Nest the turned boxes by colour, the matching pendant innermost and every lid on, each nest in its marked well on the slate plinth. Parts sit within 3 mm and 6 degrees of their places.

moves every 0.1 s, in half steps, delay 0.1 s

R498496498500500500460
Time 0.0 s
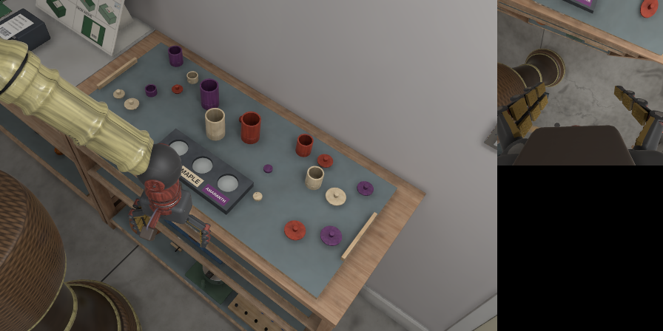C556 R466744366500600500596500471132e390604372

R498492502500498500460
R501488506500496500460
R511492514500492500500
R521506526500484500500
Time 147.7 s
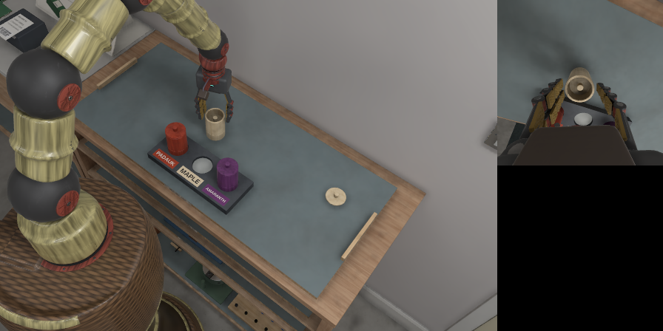C556 R485781486500600501596500472070e450629431

hold
hold
R500496498
hold
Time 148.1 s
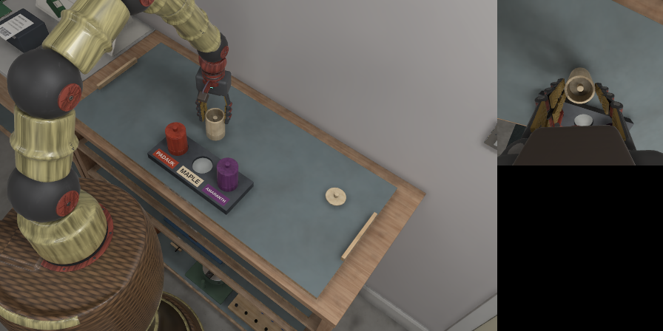C556 R485781486500600501596500472060e450629431

hold
R500496498500500498494
hold
hold
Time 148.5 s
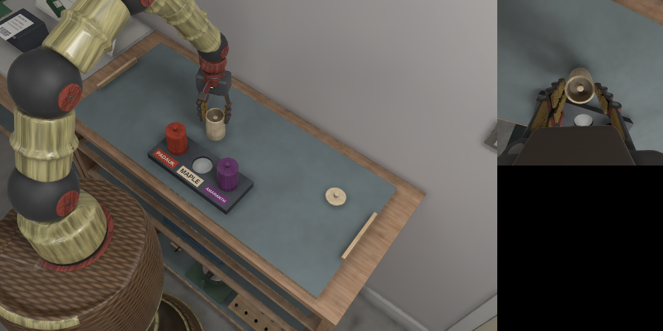C556 R485781486501600500596500472060e449629431

R497488496
R496476491
R494460477
R490452459
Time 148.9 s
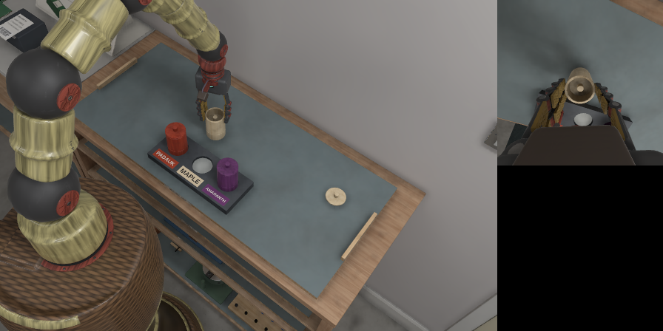C556 R484777485501600501596499472060e448626429

R483448434
R478452417
R474460407
R476468409
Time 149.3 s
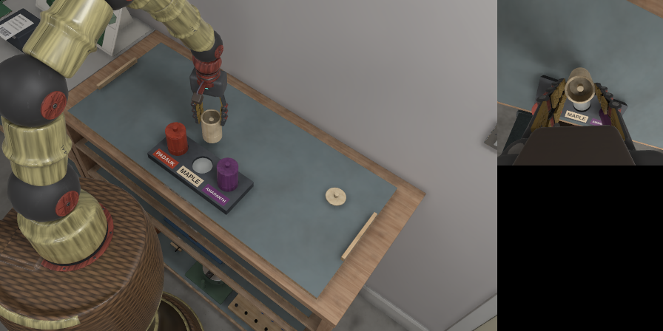C556 R481769472501600501596499472060e443615416

R479476421
R483482434
R486490448
R490496459
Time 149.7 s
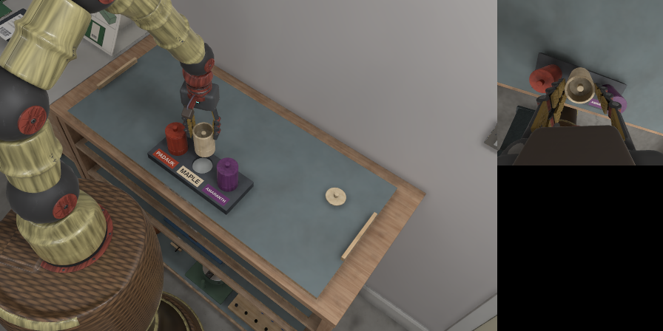C556 R477765456501600501596499472060e440610407

R493502473
R495502485
R497500493
hold
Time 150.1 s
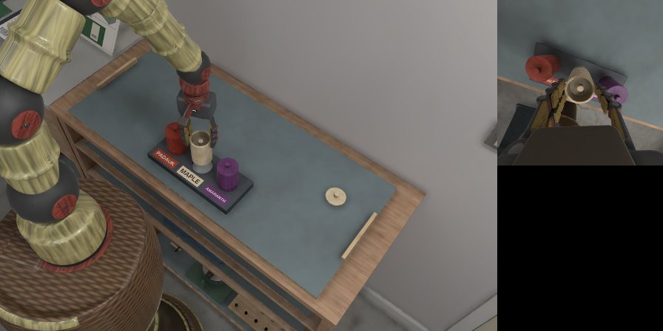C556 R476766452501600500596499472060e440609406

hold
R500496498
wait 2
R500512498
R500528498500500502500
R498538498
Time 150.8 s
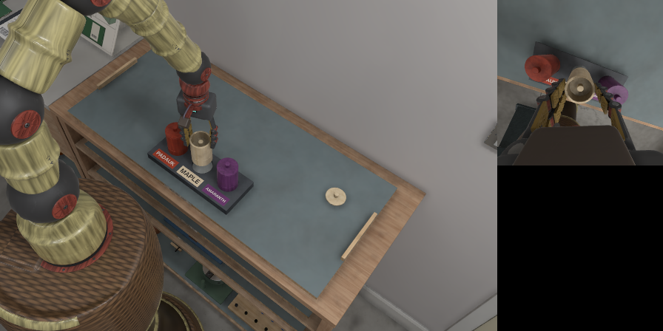C556 R476768451501600500596500472060e441611408

R498534498
R498524498
R497514496
R500508498
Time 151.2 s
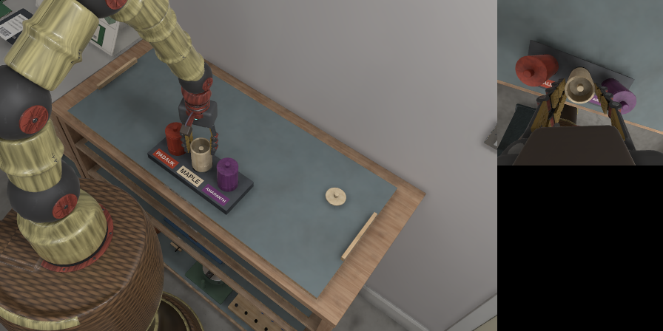C556 R476775452500600500596500472060e444615411

R499506496
R500502498
hold
hold
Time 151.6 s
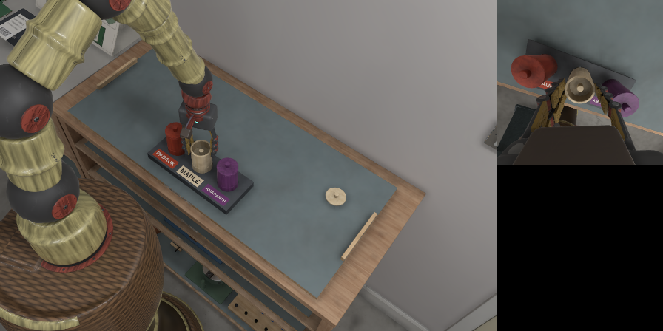C556 R476776451500600501596500472060e445615412

hold
R498500500
R496504501500500500510
R496504501500500500509
hold
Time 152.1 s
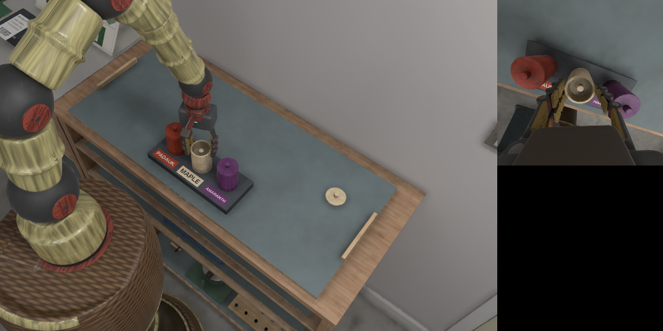C556 R476777452500600500596500472060e445616412

hold
hold
hold
hold
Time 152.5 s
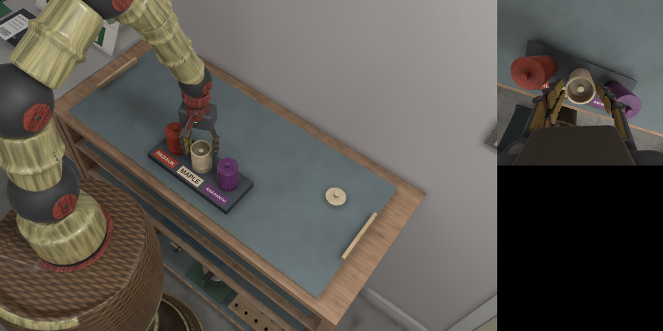C556 R476778452500600500596500472069e445616412

hold
R499486496
R499474496
R502456498
R506446497500500500460
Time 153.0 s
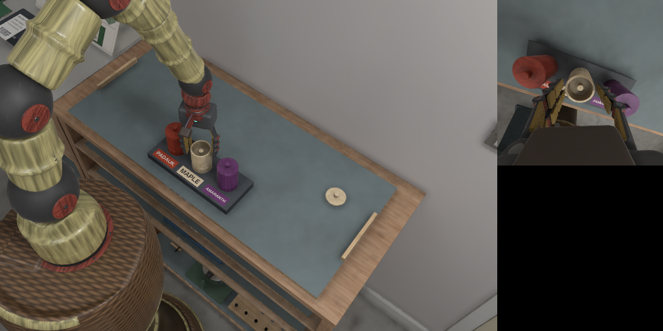C556 R476775452500600500596500472069e443613410

R519452494500500500460
R537468489500500500460
R564484484
R586492479
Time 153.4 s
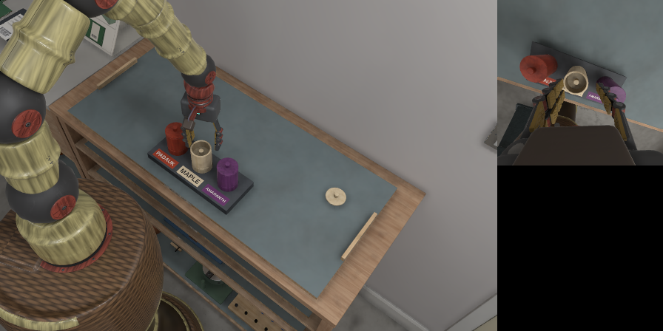C556 R481766450500600501596500472069e444610405

R599496475498502498460
R605496472498502498460
R605494472500500498500
R604496470
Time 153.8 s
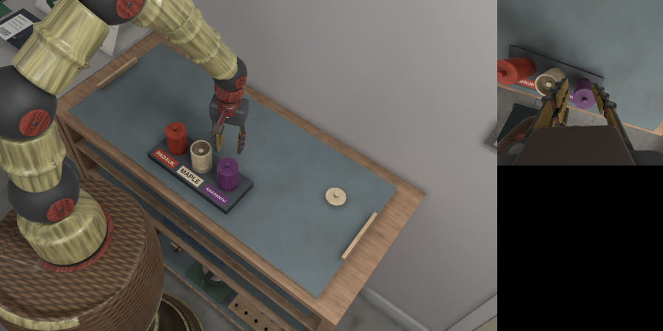C556 R502766445499600500596501471040e455614404

R605502472
R603508474
R601514475
R603516474
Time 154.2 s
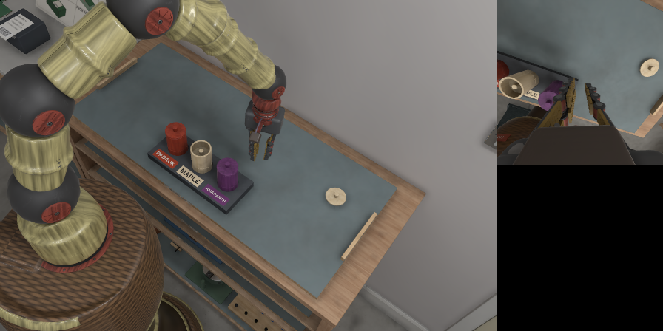C556 R526768439499600500596501471021e467620402

R601520473
R601524473
R599528473
R599530475
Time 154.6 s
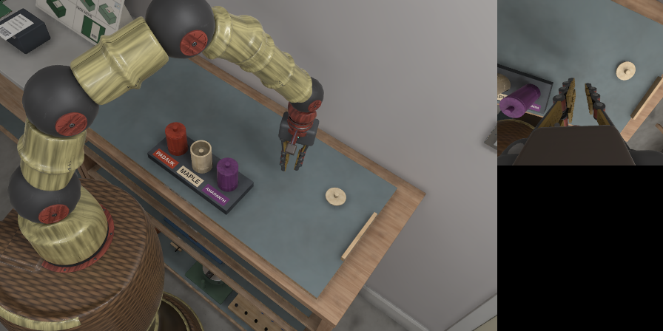C556 R548773434499600500596501471021e481630401

R595532476
R591532476
R579530479
R566526483
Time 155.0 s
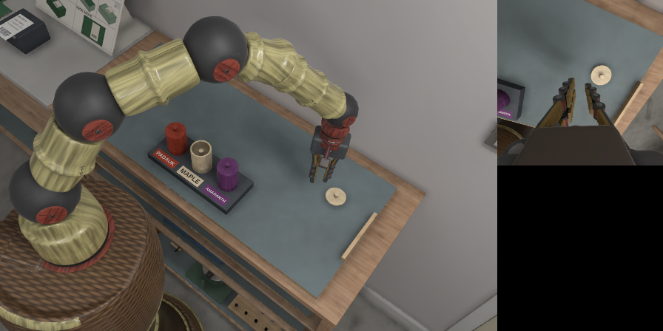C556 R565780429499600500596501471021e493642399

R546522487
R531518490
R517514495
R509508496
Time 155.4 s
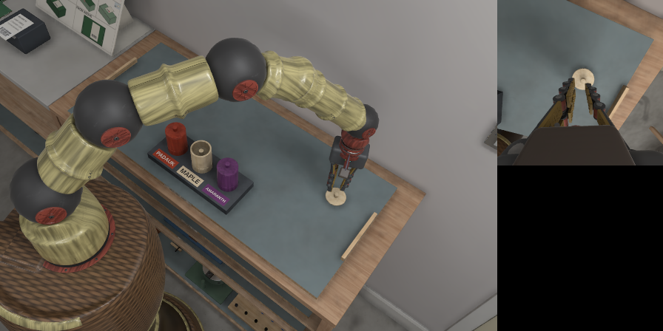C556 R575785427500600500596500471021e498649399

R502504498
hold
hold
hold
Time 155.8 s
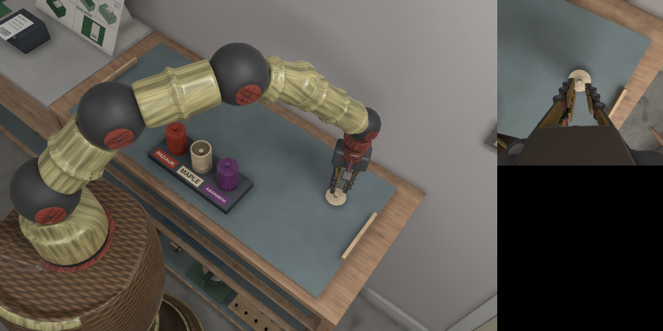C556 R576786427500600500596500471021e499650399

hold
hold
hold
R496494499
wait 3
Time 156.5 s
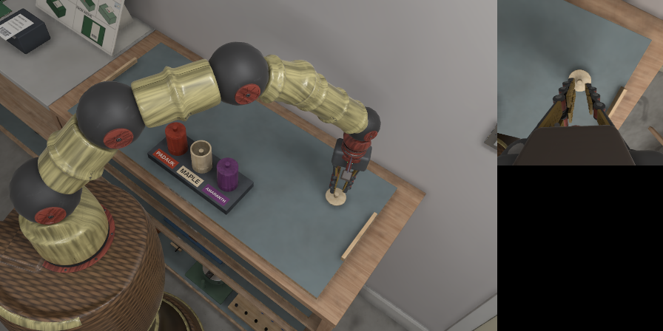C556 R576786427500600500596500471021e498650399

R496512499
R496526499
R496536499
R500530498500500500479
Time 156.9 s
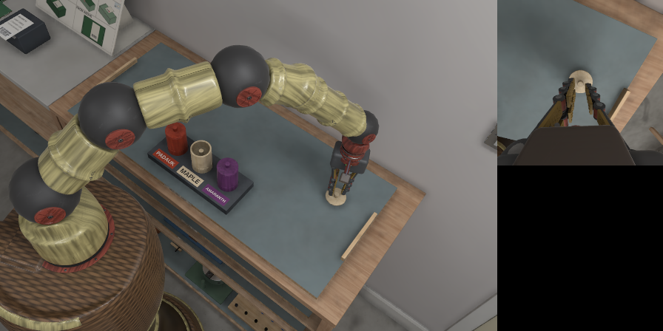C556 R576791427500600500596500471021e500653399

R495520497
R496508499
R496500499502500498500
hold
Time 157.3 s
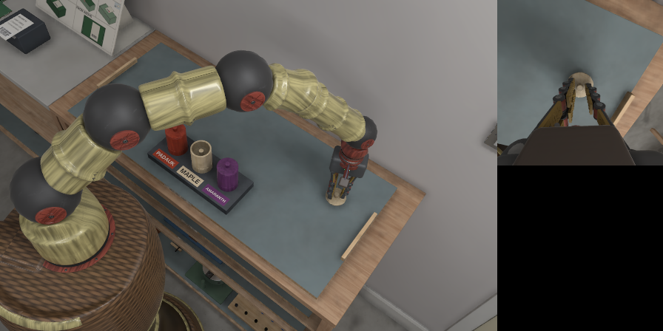C556 R576794427500600500596500471020e500655400

hold
hold
hold
hold
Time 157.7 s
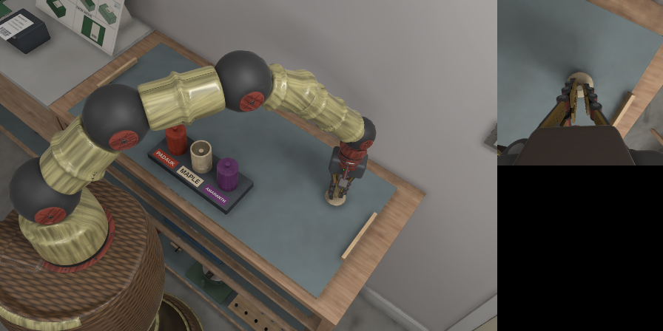C556 R576794427500600500596500471012e500655400

R496486499
R490474500
R473460505
R453454509
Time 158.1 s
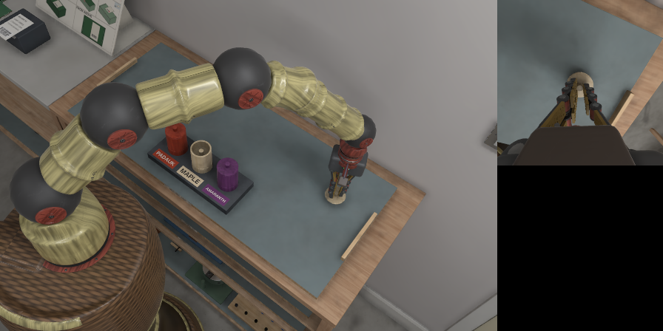C556 R574790427501600501596500471011e498651399

R430448516
R412446521
R405446522
R402448521
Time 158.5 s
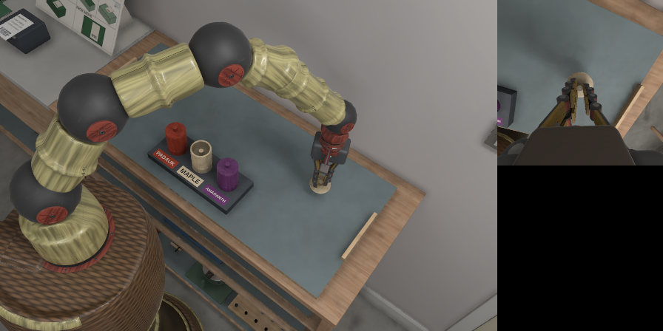C556 R555779432502600500596499471011e487637401

R402448521
R403450523
R401454523
R399458524
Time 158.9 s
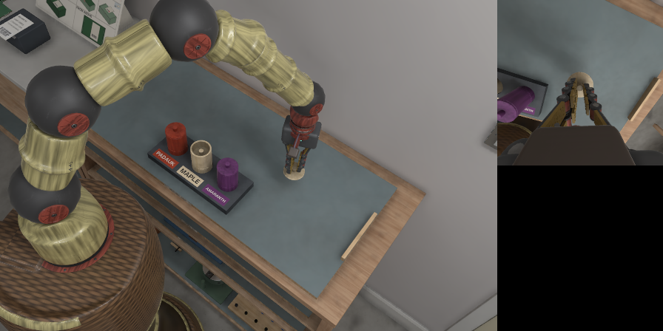C556 R538771436502600501596499471011e474624402

R397462524
R394464522
R395466524
R395466524
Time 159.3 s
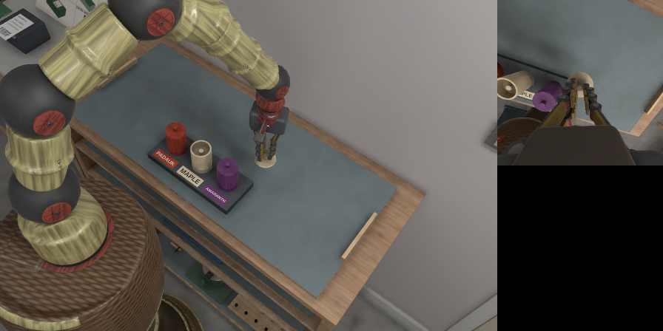C556 R517764441502600501596499471011e459615402

R395468524
R397470524
R397476524
R399480524
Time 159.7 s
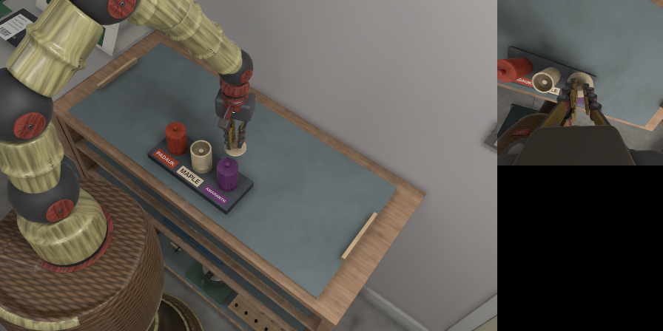C556 R495759447501600500596499471011e446608401

R408484520
R424488517
R441494513
R457500510
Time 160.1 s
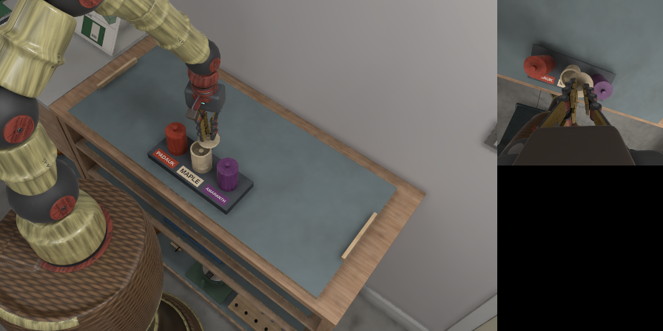C556 R479756451501600500596499471011e437605400

R473504505
R486504503
R494502499
hold
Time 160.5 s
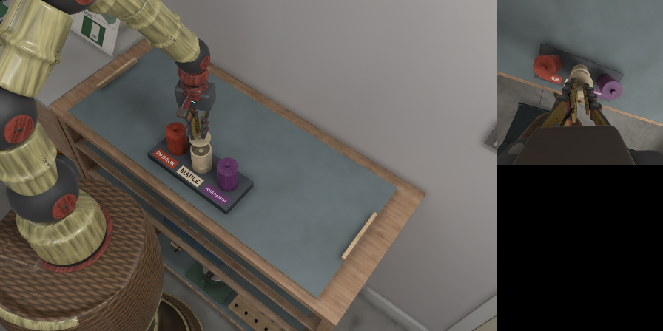C556 R475758452500600500596500471011e436605401

hold
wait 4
R502498498
hold
R500498498
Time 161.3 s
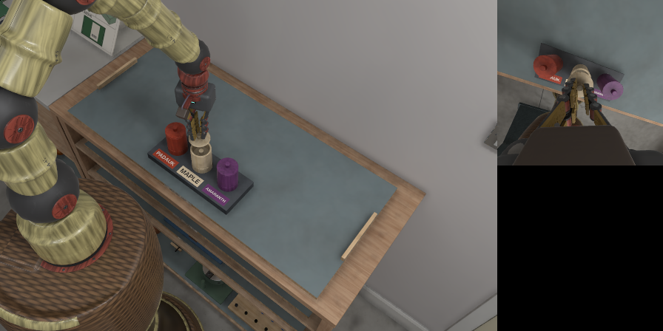C556 R476758452500600501596500471011e436605401

hold
hold
R500514498
R500532498
R500542498
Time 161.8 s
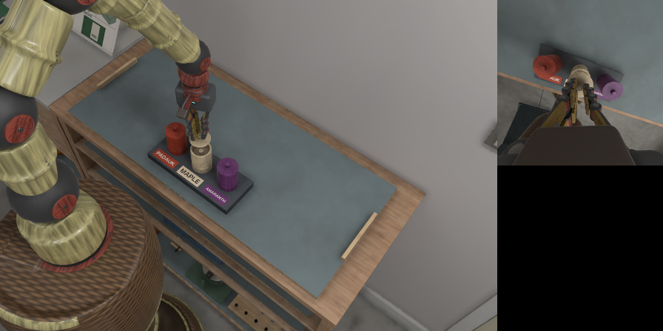C556 R476760452500600500596500471011e438607404

R500536500500500500500
R497526496
R497516496
R497510496
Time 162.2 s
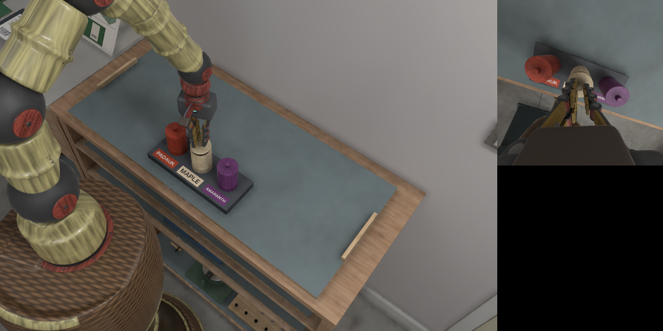C556 R476768452500600500596500471011e441610407

R497508496
R498510498
R500514498
hold
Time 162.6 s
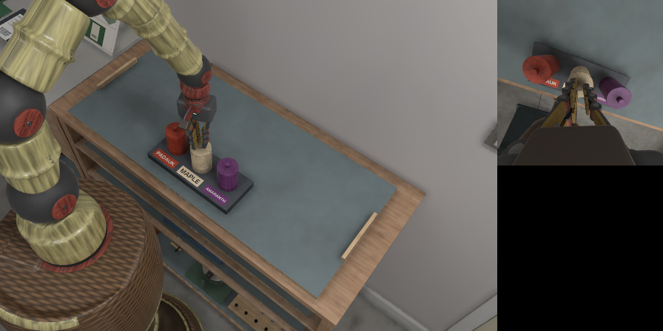C556 R476770452500600500596500471011e442612408

hold
R498504498500500500510
R498500498500500500509
hold
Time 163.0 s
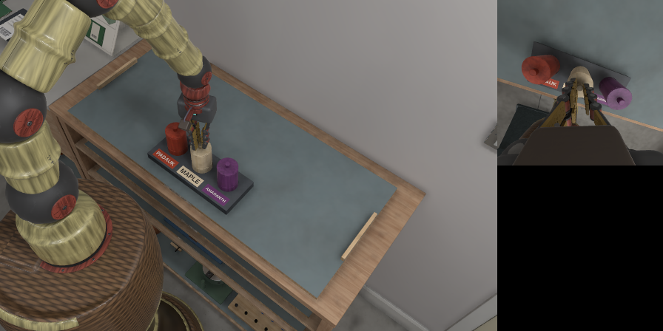C556 R476770452500600500596500471011e441612408

R499500496
hold
hold
hold
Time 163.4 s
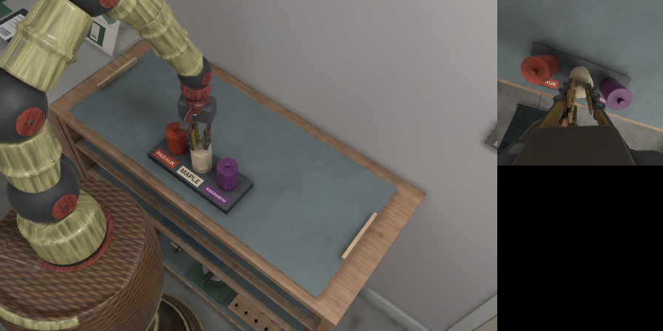C556 R476770452500600500596500471020e442612408

R498496498
hold
hold
hold
R500484498
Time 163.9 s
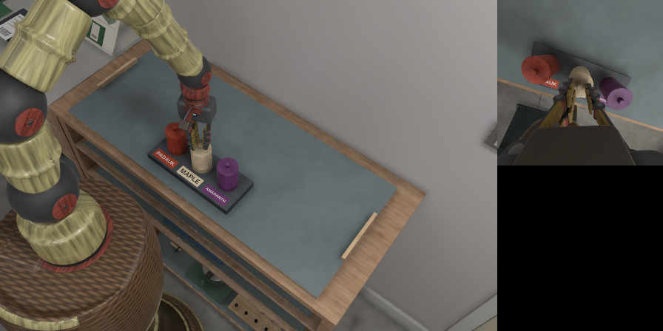C556 R476770452500600500596500471021e441612408

R497470496
R495448493
R490434488
R481428477
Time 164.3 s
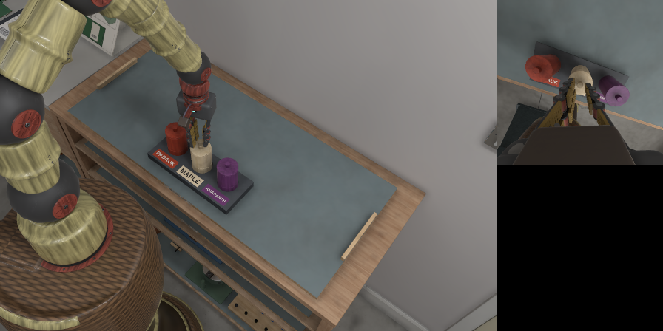C556 R475763451500600500596500471020e437606402

R473436464
R473450464
R476462470
R484476481
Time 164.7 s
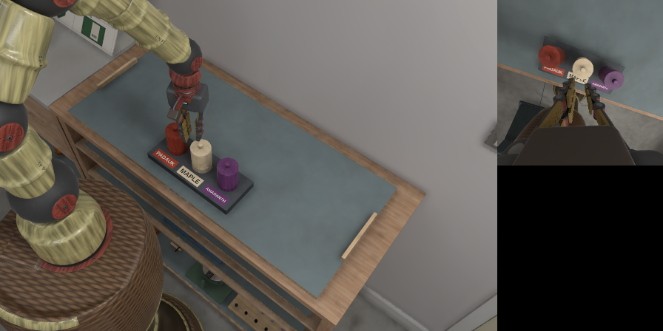C556 R470751445501600501596500471021e429600392

R492484489
R497492494
hold
hold
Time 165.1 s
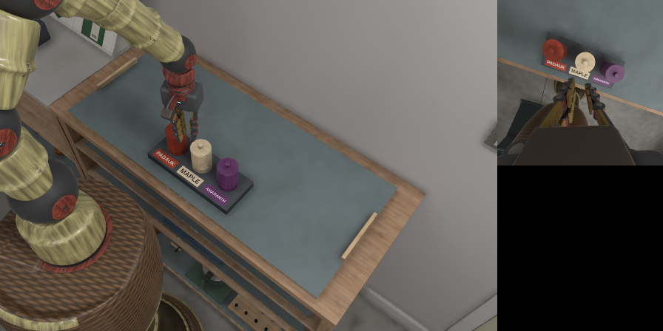C556 R468749443500600500596500471021e427599390

hold
hold
hold
hold
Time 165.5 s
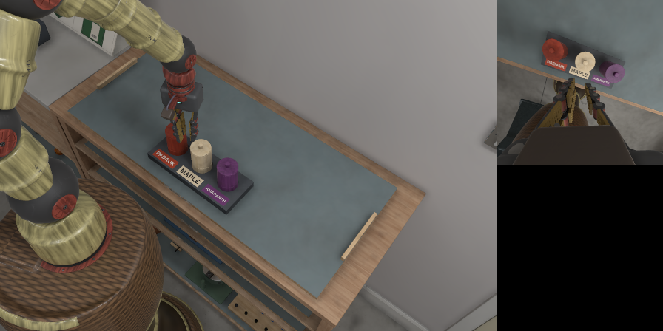C556 R468749443500600500596500471020e427599390

hold
hold
hold
hold
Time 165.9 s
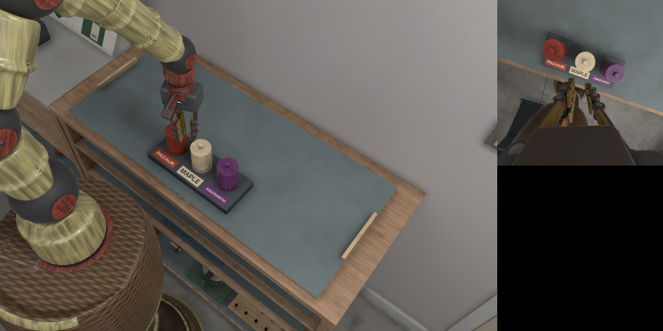C556 R468749443500600500596500471020e427599390

done
